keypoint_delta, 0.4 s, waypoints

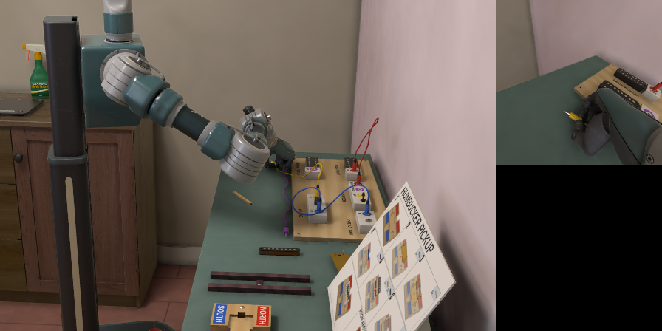R 96 716 1959, -14 93 34, 93 0 37, 0, tips 18 36 106, 19 55 108, 7 43 65, -10 41 58, -21 41 53. Base. Camera 713, 1 34 94, 100 -2 0

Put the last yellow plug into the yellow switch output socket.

R499499498499499500499499500t503522484i505478483m500501498r500501499l500501499 B500500500
